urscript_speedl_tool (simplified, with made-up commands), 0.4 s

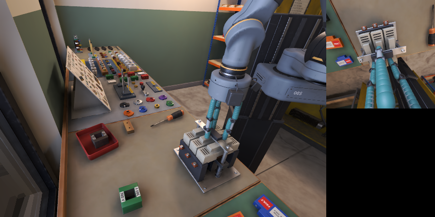R 187 342 403, 1 100 1, -83 0 56, 48. Base. Camera 1345, 2 54 84, 100 -4 0

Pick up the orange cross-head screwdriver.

speedl(in_tool([-0.002, -0.001, -0.078, 0.00, 0.00, 0.00]), a=5)
rq_move(159)
set_base([0.000, 0.000, 0.000])
